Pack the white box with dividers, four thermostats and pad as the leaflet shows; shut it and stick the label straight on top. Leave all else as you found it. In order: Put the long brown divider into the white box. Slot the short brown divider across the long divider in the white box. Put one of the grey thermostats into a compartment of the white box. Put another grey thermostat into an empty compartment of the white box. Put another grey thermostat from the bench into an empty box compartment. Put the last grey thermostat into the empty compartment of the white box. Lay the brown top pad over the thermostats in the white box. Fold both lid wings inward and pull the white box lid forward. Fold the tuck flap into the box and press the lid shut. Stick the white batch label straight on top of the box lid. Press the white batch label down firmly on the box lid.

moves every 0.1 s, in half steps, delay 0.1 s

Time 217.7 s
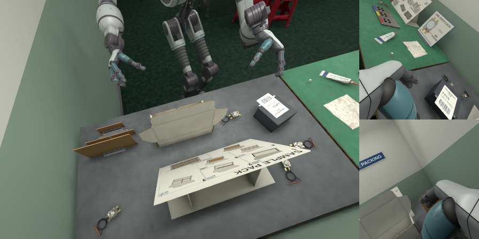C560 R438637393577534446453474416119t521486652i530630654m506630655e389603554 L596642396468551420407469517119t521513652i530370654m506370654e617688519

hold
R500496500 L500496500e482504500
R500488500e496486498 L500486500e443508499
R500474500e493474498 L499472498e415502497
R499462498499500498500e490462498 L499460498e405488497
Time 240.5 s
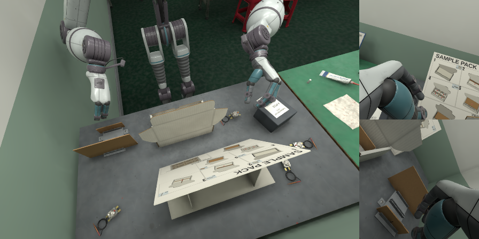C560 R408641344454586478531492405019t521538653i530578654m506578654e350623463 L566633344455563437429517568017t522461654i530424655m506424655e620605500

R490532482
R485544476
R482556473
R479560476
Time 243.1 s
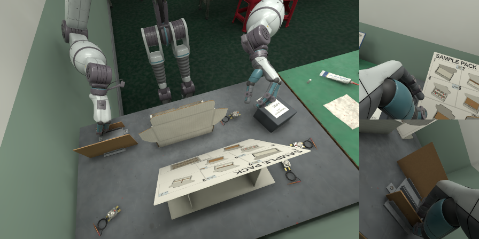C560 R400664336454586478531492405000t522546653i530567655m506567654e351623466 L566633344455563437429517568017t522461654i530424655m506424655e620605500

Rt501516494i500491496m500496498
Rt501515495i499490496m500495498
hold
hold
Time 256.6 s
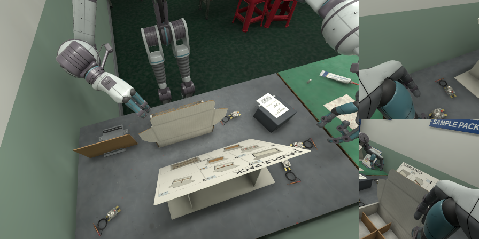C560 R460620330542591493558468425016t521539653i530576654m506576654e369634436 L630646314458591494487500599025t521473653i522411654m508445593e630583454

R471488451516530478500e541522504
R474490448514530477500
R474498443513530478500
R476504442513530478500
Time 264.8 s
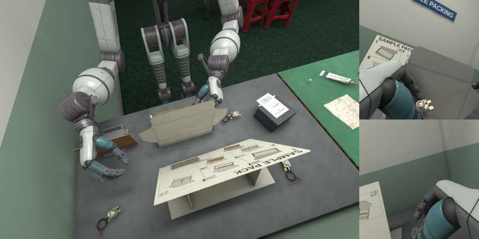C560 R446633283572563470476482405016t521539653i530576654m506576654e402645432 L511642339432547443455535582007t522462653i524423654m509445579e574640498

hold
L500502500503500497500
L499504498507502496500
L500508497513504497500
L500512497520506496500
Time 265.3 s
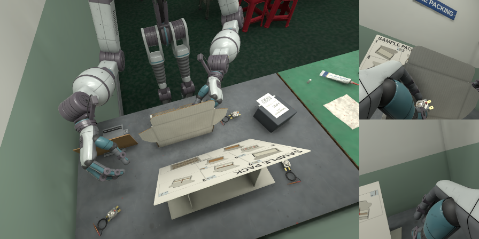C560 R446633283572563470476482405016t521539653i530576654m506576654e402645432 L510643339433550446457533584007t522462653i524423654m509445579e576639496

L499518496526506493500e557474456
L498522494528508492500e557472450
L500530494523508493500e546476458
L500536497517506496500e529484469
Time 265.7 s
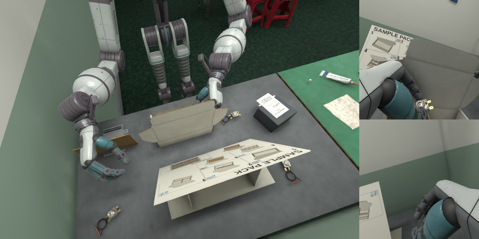C560 R446633283572563470476482405016t521539653i530576654m506576654e402645432 L510647339433561458462520590007t522462653i524423654m509445579e586634488

L499538498510504496500
L499532498
L500528500502500499500
L500522500
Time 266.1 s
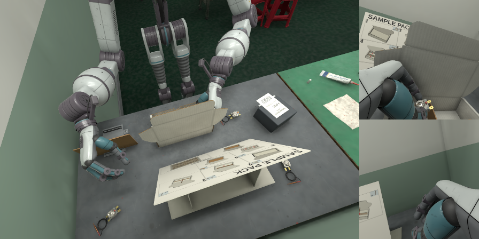C560 R446633283572563470476482405016t521539653i530576654m506576654e402645432 L510655339433565463464515592007t522462653i524423654m509445579e587634486

L500514500
L500508500
hold
hold
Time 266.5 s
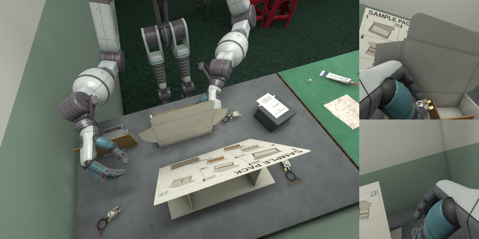C560 R446633283572563470476482405016t521539653i530576654m506576654e402645432 L510657339433565463464515592007t522462653i524423654m509445579e587634486

Lt501492498i500507498
L500500500t500497499i500502499
Lt500501500i500499500
hold
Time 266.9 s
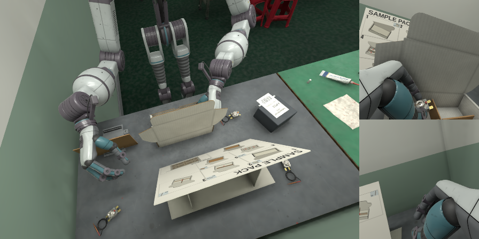C560 R446633283572563470476482405016t521539653i530576654m506576654e402645432 L510657339433565463464515592008t522462653i524422654m509445579e587634486

Lt500501500
Lt500501500i500499500
Lt500502500i500498500
hold
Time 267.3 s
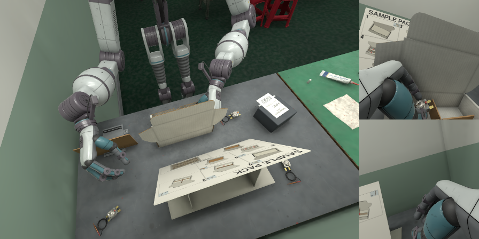C560 R446633283572563470476482405016t521539653i530576654m506576654e402645432 L510657339433565463464515592011t522464653i524421654m509445579e587634486

Li500498500
hold
L500496500
L500488503
L501476504
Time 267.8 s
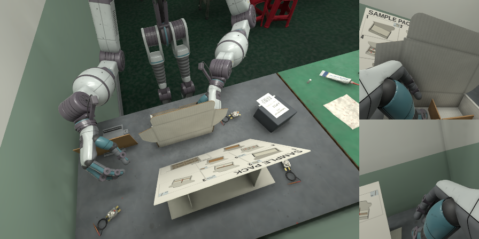C560 R446633283572563470476482405016t521539653i530576654m506576654e402645432 L510657339433565463464515592013t522465653i524419654m509445579e587634486

L505466512t500501500m500501504
L510460521500498497500m500500507
L527462535502494493500i499499500m500499509
L544466544506492489500m500500508
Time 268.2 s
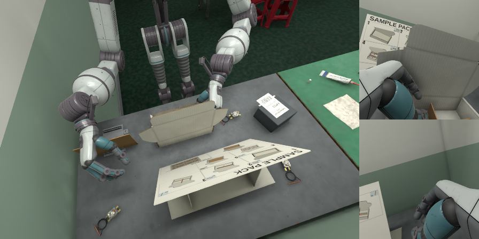C560 R446633283572563470476482405016t521539653i530576654m506576654e402645432 L511650342434566463463515592013t522466653i524419654m509445584e589633490

L564474550510490484500m500501506e541472541
L580484550513490481500m500501505e555460537
L595492542514494480500
L603494533519496479500
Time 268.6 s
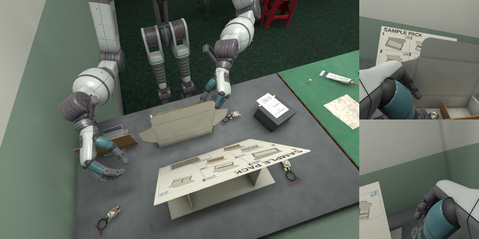C560 R446633283572563470476482405016t521539653i530576654m506576654e402645432 L523646350443573463459514590013t522466653i523418654m509446591e595629496

L606494522520500480500
L607496516521502482500
L608500512521504484500
L607500511518504487500e578414496
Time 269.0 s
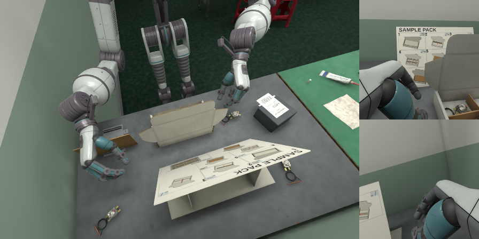C560 R446633283572563470476482405016t521539653i530576654m506576654e402645432 L547646356455585474460507591013t522466653i523418654m509446592e615611498

L597502508515504490500
L582502506510504494500
L558502506507502496500
L537500503
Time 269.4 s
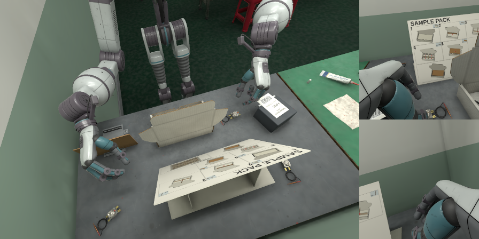C560 R446633283572563470476482405016t521539653i530576654m506576654e402645432 L565646358460590483463501593013t522466653i523418654m509446592e625598498

L517500501502500499500
hold
hold
hold
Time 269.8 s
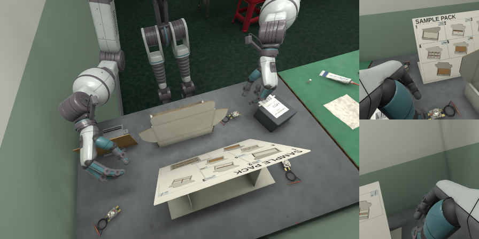C560 R446633283572563470476482405016t521539653i530576654m506576654e402645432 L569646359460590484463500593013t522466653i523418654m509446592e626597499

L496508498t499505500i499495500
L490518495502500499500t500508500i499493500
L482534492
L477544486t500504500
L471554485501502502500
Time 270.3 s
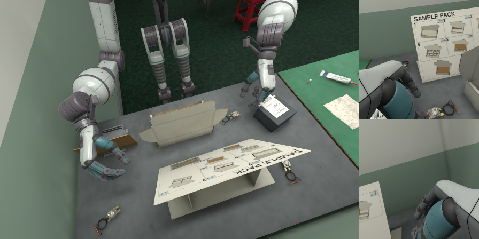C560 R446633283572563470476482405016t521539653i530576654m506576654e402645432 L566651358461591485463500593024t522473653i522412654m509446592e623602497

L473556484
L473554487
L477548488502500499500
L483538493
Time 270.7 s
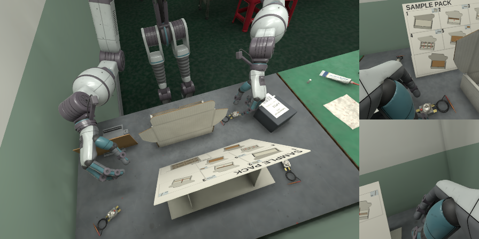C560 R446633283571563470476482405016t521539653i530576654m506576654e402645432 L561662355460591486464499593025t521473653i522411654m509446592e617609494

L488528495
L492518497
L496512498
L500506500
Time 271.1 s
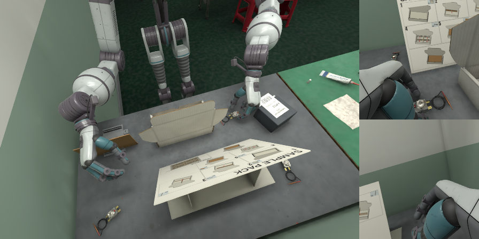C560 R446633283572563470476482405016t521539653i530576654m506576654e402645432 L558667354461591486464498593025t521474653i522411654m509446592e614612493

hold
hold
Lt500497500
Lt500494500i500504500
Lt500491500i501507500
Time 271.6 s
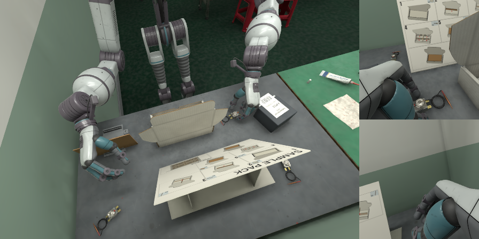C560 R446633283572563470476482405016t521539653i530576654m506576654e402645432 L558668354461591486464498593023t522472653i522411654m509446592e614612493

Lt500489500i501510500
Lt500489500i501511500
Lt500490500i501510500
Lt500501500i500501500
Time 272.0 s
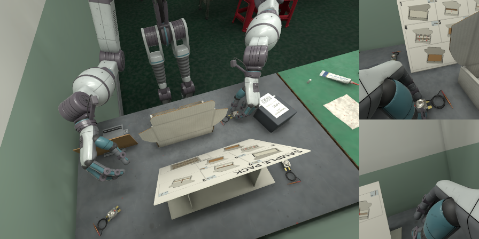C560 R446633283572563470476482405016t521539653i530576654m506576654e402645432 L558667354461591486464499593007t522461654i523421655m509446592e614612493

Lt501497498i501504498m500500498
Lt501492497i502508497m500501496
Lt501491497
Lt500489497i501510497m500500496
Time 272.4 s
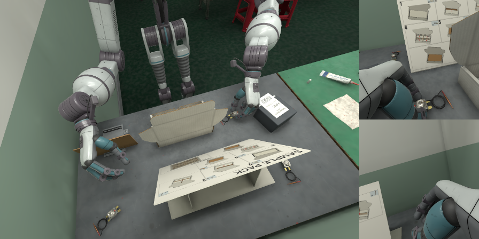C560 R446633283572563470476482405016t521539653i530576654m506576654e402645432 L558668354461591486464498593007t522461653i524422654m509446589e614612493

Lm500500496
Lm500500496
Lt501490498m500500496
Lm500500496
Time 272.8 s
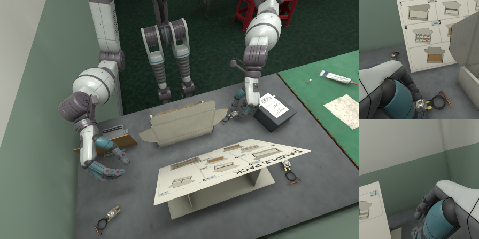C560 R446633283572563470476482405016t521539653i530576654m506576654e402645432 L558668354461591486464498593006t521461653i523422654m509446585e614612493

hold
L500496500t502490497m500500496
L500490500
L497476500
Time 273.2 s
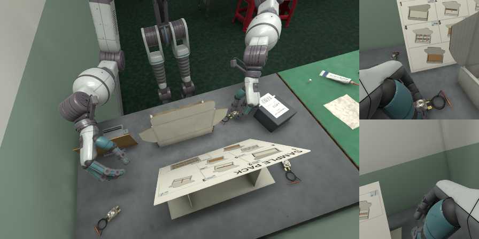C560 R446633283572563470476482405016t521539653i530576654m506576654e402645432 L558667354461591486464498593006t522461653i523422654m509446580e615612493

L494462500m500498499e513486494
L485442497497502500500
L473428497496504495500
L455418497495506494500
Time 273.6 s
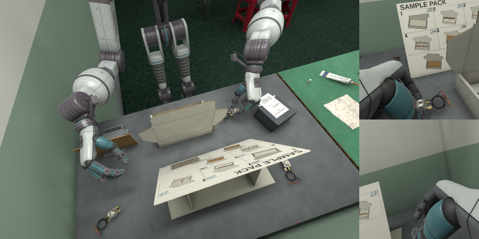C560 R446633283572563470476482405016t521539653i530576654m506576654e402645432 L556656353462591485465500594007t522461653i523422654m509444579e617610491

L439416497492506491500
L423422493490506488500
L410432491488506486500
L399446490488506484500e455544441
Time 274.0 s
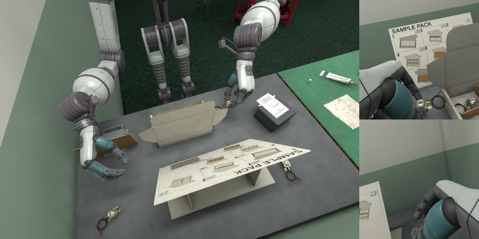C560 R446633283572563470476482405016t521539653i530576654m506576654e402645432 L542641352468593481469509595007t522461653i523422654m509444579e612615484

L392462488489506481500
L386480485489506478500
L385492480488506476500
L384502476486506475500e409554431
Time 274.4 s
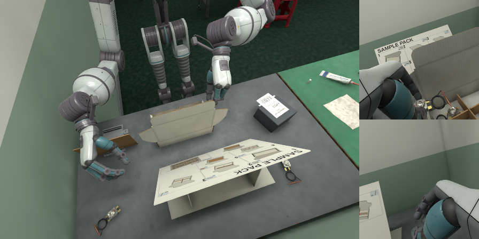C560 R446633283571563470476482405016t521539653i530576654m506576654e402645432 L521635349481595474475521594007t522461653i523422654m509444579e598626471

L386512472488504474500e409546431
L389518464489506472500e409538428
L393520455489508472500e412528426
L403520452489510472500e423518429
